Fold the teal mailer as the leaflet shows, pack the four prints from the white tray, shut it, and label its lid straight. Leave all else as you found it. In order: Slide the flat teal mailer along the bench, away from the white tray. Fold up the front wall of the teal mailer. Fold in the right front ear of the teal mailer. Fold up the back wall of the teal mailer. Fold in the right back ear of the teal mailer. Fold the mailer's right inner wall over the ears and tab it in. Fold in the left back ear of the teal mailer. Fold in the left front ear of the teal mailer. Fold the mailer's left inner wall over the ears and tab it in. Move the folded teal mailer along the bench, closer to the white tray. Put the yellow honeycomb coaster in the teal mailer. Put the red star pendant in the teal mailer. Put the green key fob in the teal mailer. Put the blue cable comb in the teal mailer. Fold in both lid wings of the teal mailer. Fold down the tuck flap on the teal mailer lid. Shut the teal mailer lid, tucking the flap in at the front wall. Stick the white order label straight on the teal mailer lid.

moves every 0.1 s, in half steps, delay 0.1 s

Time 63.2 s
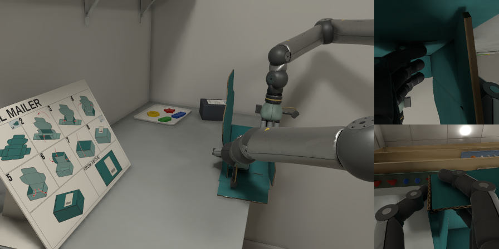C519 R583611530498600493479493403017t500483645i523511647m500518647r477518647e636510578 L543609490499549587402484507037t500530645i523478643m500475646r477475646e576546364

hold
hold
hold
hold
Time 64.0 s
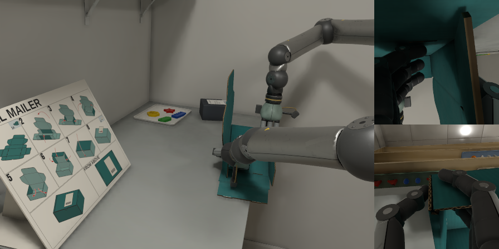C519 R583611530498600493479493403014t500484645i523512647m500516646r477516647e636510578 L543609490499549587402484507037t500530645i523478643m500475646r477475646e576546364

hold
Rm500486494
Rt500519491
hold
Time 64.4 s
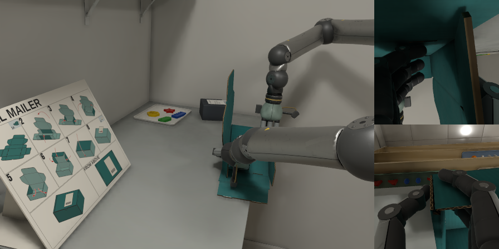C519 R583611531498600493479493403009t500487645i523512647m500514646r477514646e636510578 L543609490499549587402484507037t500530645i523478643m500475646r477475646e576546363

hold
hold
hold
R497504495
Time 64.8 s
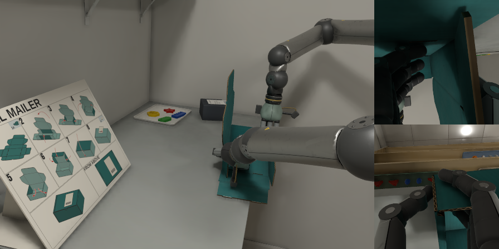C519 R583611531498600494479493403004t500489644i523512647m500511645r477511645e636510578 L543609490499549587402484507037t500530645i523478643m500475646r477475646e576546363

R499508498
R498512499
R499514502
R499518502
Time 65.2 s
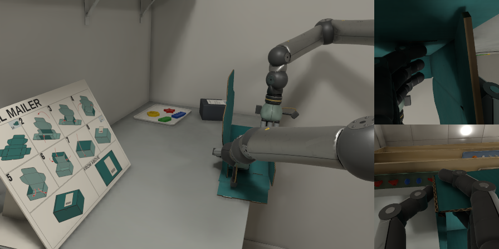C519 R583612531498600493479493403004t500490643i523512647m500511645r477511645e637511578 L543609490499549587402484507037t500530645i523478643m500475646r477475646e576546364

R499520504m500490496r500490496
Rm500490496
R499518502r500490496
hold
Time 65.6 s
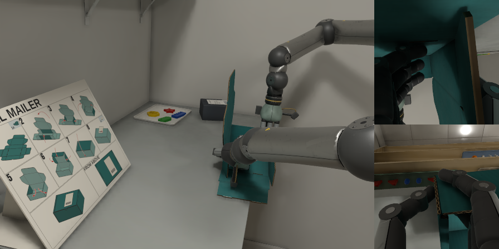C519 R583612532497600493479493402004t500491642i523512647m500513645r477512645e637511578 L543609490498549587402484507037t500530645i523479643m500475646r477475646e576546364

hold
Rt500497499m500504500r500502500
Rt500488500m500507500r500503501
Rt500490498m500507499r500504500
Rt500489498
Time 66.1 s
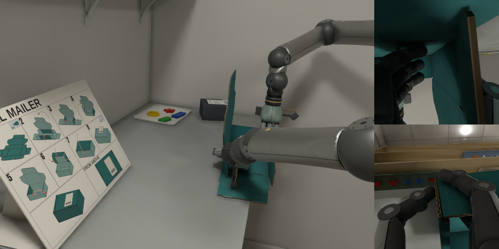C519 R583614532498600493479493403012t500487641i523512647m500517645r477515646e637512578 L543609490499549587402484507037t500530645i523479643m500475646r477475646e576546363

Rt500485500m500499500r500500499
Rt500489502i500499499r500498500
Rm500496501
Rt500497502i500499499r500498500 Lt500499499
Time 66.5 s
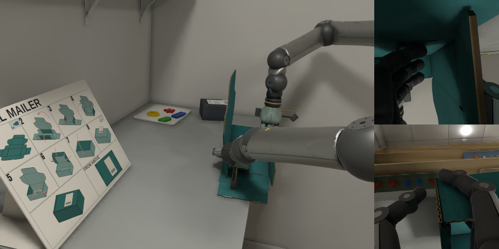C519 R583614532498600493479493403027t500473641i523511646m500518644r477516645e637512578 L543609490499549587402484507037t500529645i523478643m500475646r477475646e576546363

Rr500496499
Ri500501500r500495499
Ri500503501r500494499 Lt500497499m500501500
Rr500494499 Lt500495499i500498503m500502500r500502500
Ri500503502 Lt500494499i500499503
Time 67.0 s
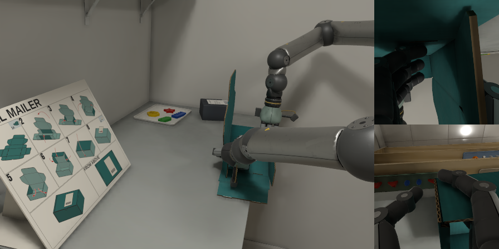C519 R583614532498600493479493403026t500472643i523511646m500516645r477514646e637512578 L543609490499549587402484507037t500529644i523479643m500476646r477475646e576546363

Rr500495498
R499494502i500500501 L496536491t500497499i500497503m500499500r500499500
R498484499i500497500r500497497 L494522492t500506501i500490504m500490501r500490501
R499468498i500497499r500498497 L491506494t500516501i500482503m500480501r500480501
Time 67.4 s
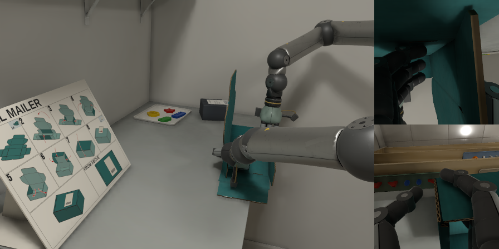C519 R583613532498600493479493403026t500472643i523513648m500516645r477513646e637511578 L543609490499549587401485507034t500528644i523478643m500476646r477476646e576545363

R499452496i500497498r500499498 L491492495t500519500i500481502m500479500r500479500
R501440496i500498497r500501499 L495484488i500477502
R505438495i500499499r500502501e502464501 L495482474i500480501e498494491
R503438495i500501500r500502502e497452497 L490484460i500492501e500480475
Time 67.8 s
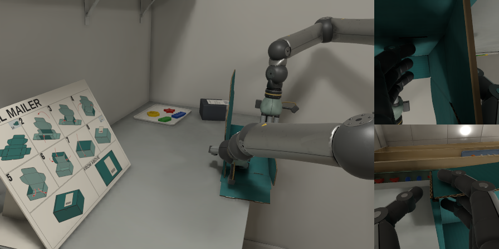C519 R582603532498600493478493403026t500472643i523510645m500516645r477512643e639505579 L540606488498551586402484507071t500545645i523457646m500456647r477456647e576543361

R501462496t500498501i500502501m500500501e495466497 L496492470i500499500e498484485
R501488498t500497502m500499501r500501502 L497498489500500500500i500503500e499496498
Rt500497502
Rt500497501m500499501
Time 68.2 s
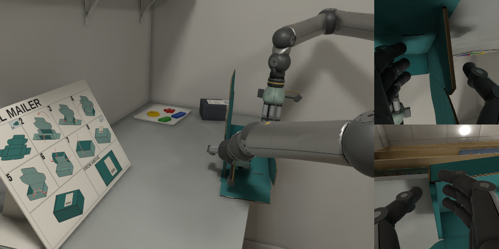C519 R583596531498600493478493403028t500470644i523511646m500515646r477515646e639501579 L539605484497551586402483507075t500547644i523453647m500454646r477454646e576541358

L502500499
hold
L502498501
R503506497 L502500507
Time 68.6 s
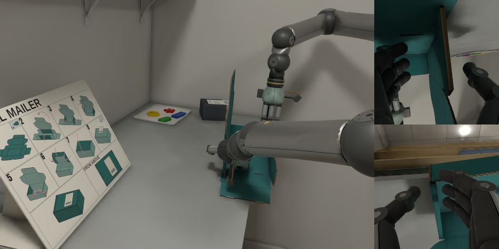C519 R583596531498600493478493403030t500468644i523511646m500515647r477515646e639501579 L539605484497551586402483507075t500547644i523453647m500454646r477454646e576541358

R503504497 L499500502
R503476497e495474495 L495498480
R503456497e499462496 L491494464
R503468495e497478495 L495494474
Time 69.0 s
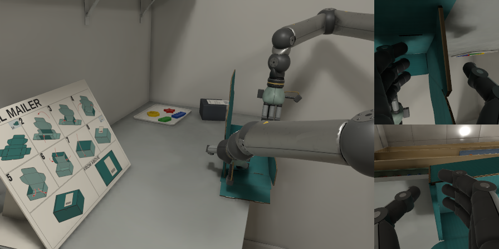C519 R583593531498600493479493403030t500467644i523511646m500515647r477515646e639496579 L538605482497551586402483507075t500547644i523453647m500454646r477454646e576540356

hold
hold
L502500501
hold
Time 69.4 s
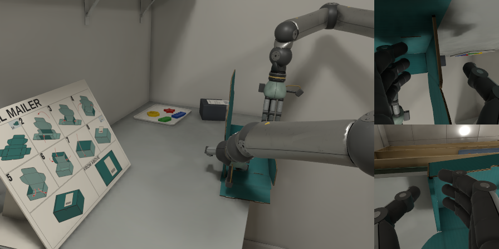C519 R583591530498600493478493403030t500467644i523511646m500515647r477515646e639496579 L538604480497551586402483507075t500547644i523453647m500454646r477454646e576540355

hold
R505496497 L502498499
hold
R504498499
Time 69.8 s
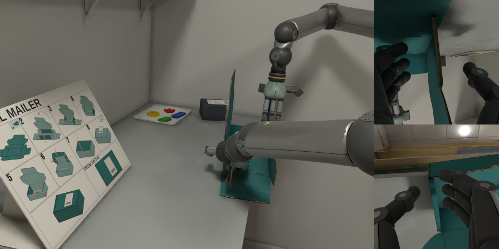C519 R583591530498600493478493403030t500467644i523511646m500515647r477515646e639496579 L538604480497551586402483507075t500547644i523453647m500454646r477454646e576540355

hold
hold
hold
R472482482498500501500t500502500i500510500m500506500r500506500 L502488469
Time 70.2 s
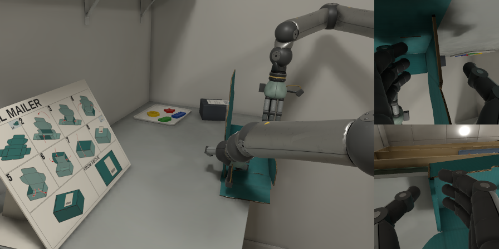C519 R583591531498600493478493403030t500467644i523511646m500515647r477515646e640496579 L538604480497551586402483507075t500547644i523453647m500454646r477454646e576540355

R443472466493500502500t500505500 L501478440501500498500
R433488447487500503500t500509500 L499476425501498496500
R441518435481500503500t500501500i500502500m500501500r500501500 L500478430503498490500
R450538439476500506500t500506498i500496499m500496498r500496499 L500482446510494472500
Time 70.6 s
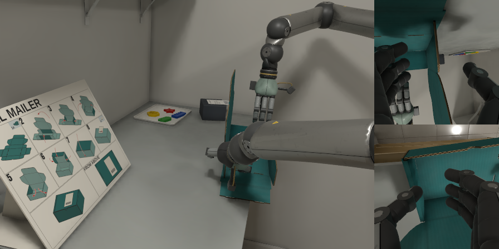C519 R570589520497599483479483404030t500473644i523520646m500520647r477520646e630497574 L538600466498550586401487505075t500547644i523453647m500454646r477454646e580536344

R458552447473500507500t500501500i500501500m500501500r500501500 L498486462515488450500
R469568463473500507500t500504501e489552495 L497494479517484443500
R479580478473500507500i500503501r500503501e500558500 L497498489517484443500
R490572489482500506500t500502500i500499500m500499500r500499500e502548499 L495500497518484441500
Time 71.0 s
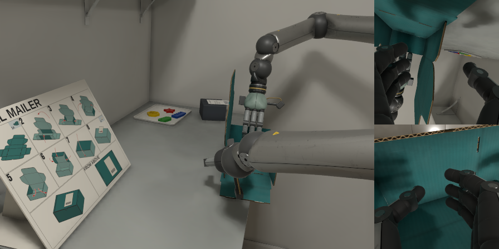C519 R562604510493593464480464409027t500475645i523520646m500520646r477520646e628508572 L537598460507538592404527496075t500547644i523453647m500454646r477454646e584539342

R499556496491502504500t500509497i500495499m500495499r500495499 L495502505518484441500
R501540498t500501500i500501500m500501500r500501500 L494506513518484441500
R504532499 L496510522517484443500
R502524501i500503501r500503501 L501508542513488458500
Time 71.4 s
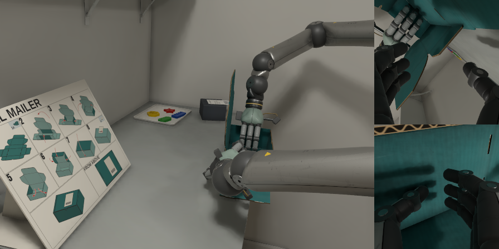C519 R562613509491591461480460411022t500480643i523520646m500520646r477520646e627514572 L535599462510522597427568492075t500547644i523453647m500454646r477454646e585548347

R504524501 L510506556510492472500
R502522499t500495502 L506504539504496486500
Rt500492504 L501502513
R502516492t500489505
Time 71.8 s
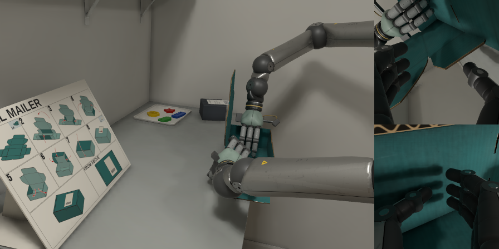C519 R562615511491592461480460411018t500485641i523521647m500521646r477521647e627514571 L536600471509517598437577493075t500547644i523453647m500454646r477454646e586553353

Rt500486506
R502516492t500485507
Rt500483507
Rt500482507 L498500499
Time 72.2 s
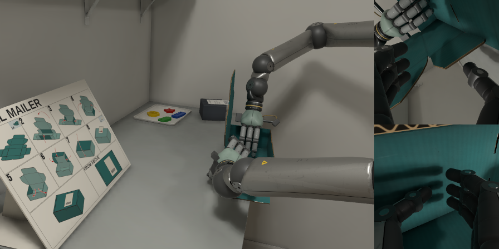C519 R562614510491592461480460411019t500484642i523521647m500521646r477521647e627514571 L536599470509517598437577493075t500547644i523453647m500454646r477454646e586553353

Rt500481507 L496502499
Rt500480507
Rt500479506
Rt500478506
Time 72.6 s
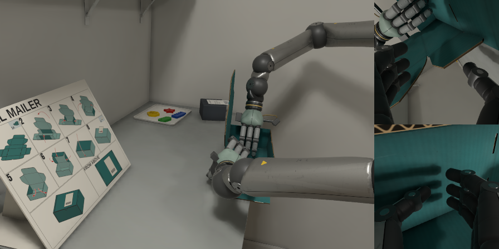C519 R562614510491592461480460411021t500482643i523521647m500521646r477521647e627514571 L536600470509517598437577493075t500547644i523453647m500454646r477454646e585553353

Rt500477506
Rt500476506 L516500500501498498500
Rt500476506 L547498502501496498500
Rt500475505 L569498506500494500500
Rt500475505 L573496513
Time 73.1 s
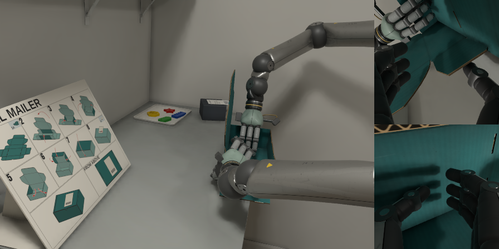C519 R561614510491592461480460410022t500481644i523521647m500521646r477521647e627514571 L543600471507517598437577491076t500547644i523453647m500454646r477454646e590555348

Rt500475505 L565498528t500500501
L554500545t500500501e505518505
L537504562e493520525
L516506571
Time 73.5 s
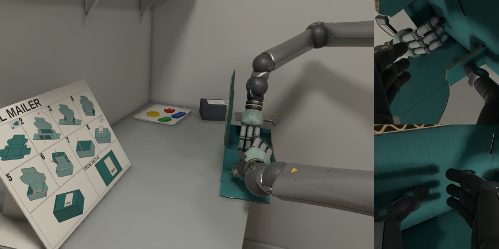C519 R561613509491592461480460410024t500480644i523521647m500521646r477521647e627515571 L556600478506517598437577491077t500549645i523453647m500454646r477454646e592559348

L496510569t500499500
L478510558
L472506544t500499500
Rt500477504 L480504538t500499500
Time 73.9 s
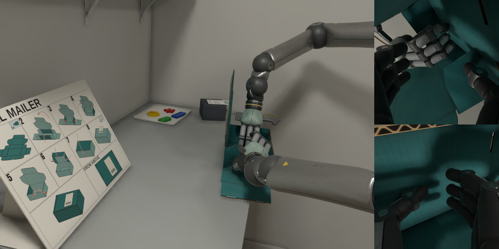C519 R561613510491592462480461410026t500478644i523521647m500521646r477521647e626514571 L554601490507518598437577491076t500548645i523453647m500454646r477454646e588560359

Rt500479504 L492502529
Rt500480504 L505500520
Rt500481504 L519494497
L532488465t500501500
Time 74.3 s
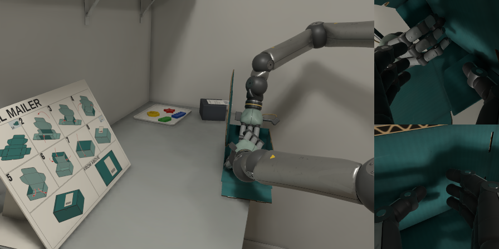C519 R561613509491592462480461410027t500477644i523521647m500521646r477521647e626514571 L552601491510519598437577492075t500547645i523453647m500454646r477454646e587560360

Rt500481505 L525486436
Rt500481505 L506494417502494499500
L496494414496496482500
L500492423487496455500
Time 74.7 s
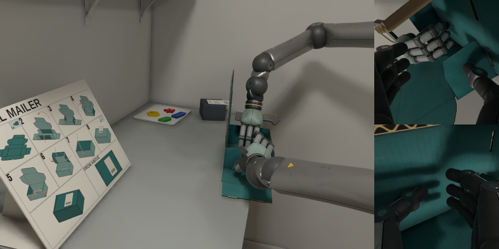C519 R561613510491592462480461410025t500479644i523521647m500521646r477521647e627514571 L556599477506517598439579490076t500547645i523453647m500454646r477454646e593557345

Rt500481505 L515488429483496440500
L532488426482496437500
L551492433484498444500e523464446
L572496455490500460500
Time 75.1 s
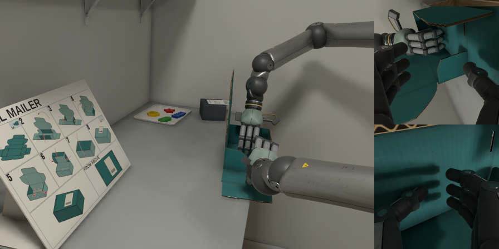C519 R561613510491592462480461410025t500479644i523521647m500521646r477521647e627514571 L561597461513526596478595477076t500547645i523453647m500454646r477454646e598550333

L578500488494500476500
L569502520497500487500
Rt500482505 L535502540498500493500
L488502546
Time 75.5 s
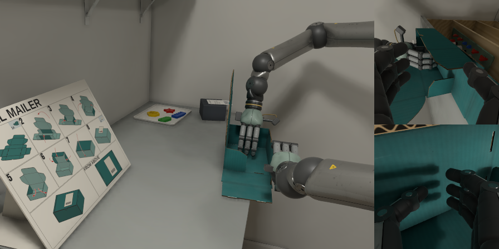C519 R561613510491592462480461410025t500479644i523521647m500521646r477521647e627514571 L577597460518527595495596473076t500548645i523453647m500454646r477454646e601551331

L451500545
L441498544
L447498550
Rt500482505 L461498562
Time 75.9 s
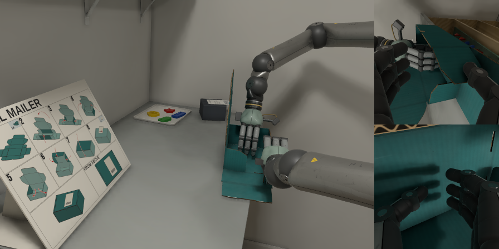C519 R561613510491592462480461410025t500479644i523521647m500521646r477521647e627514571 L567597470518528594495596473076t500548645i523453647m500454646r477454646e594555342

L482502568
L504506571
L524510564
L541510548e499518527
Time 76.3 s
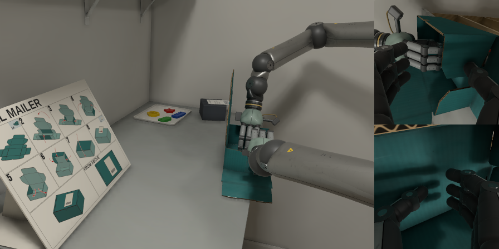C519 R561613510491592462480461410024t500479644i523521647m500521646r477521647e627514571 L564598485518528594495596473076t500548645i523453647m500454646r477454646e590559353

Rt500482505 L545506533
L533502517
L521502508
hold
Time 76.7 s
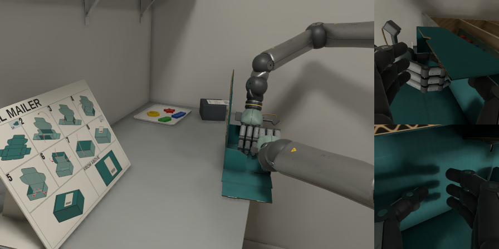C519 R561613510491592462480461410024t500479644i523521647m500521646r477521647e627514571 L572599491517528594495596473076t500548645i523453647m500454646r477454646e591562355

L487496488
L459488466
L447486444
L458492425
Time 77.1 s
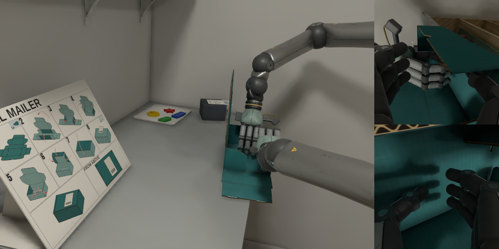C519 R561613510491592462480461410024t500480644i523521647m500521646r477521647e627514571 L567597486517528594495596473076t500548645i523453647m500454646r477454646e590558351

Rt500482506 L481498410500492506500
L500502399497476518500
L521504398493470517500
L541512401492472500500
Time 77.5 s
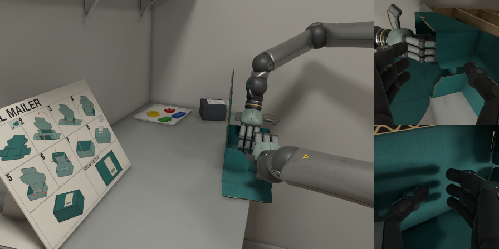C519 R561613510491592462480461410024t500480644i523521647m500521646r477521647e627514571 L564597466504531595490595470076t500548645i523453647m500454646r477454646e602552331

Rt500482505 L546524413491478487500
L539540423491484487500
Rt500482504 L520554439494490490500
L491562463e507502498
